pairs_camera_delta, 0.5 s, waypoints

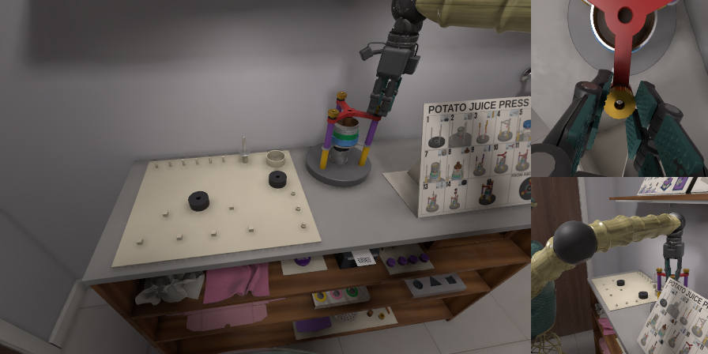R 314 -195 661, 0 75 66, 60 -53 61, 26. Base. Head -3 41. Camera 526, 0 -75 -66

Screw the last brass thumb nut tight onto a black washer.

position x=-2 y=+0 z=+1 rotation rx=-0.2 ry=-11.8 rz=-10.2 grip=+13 | base forward=+0 left=+0 turn_left=+0.0
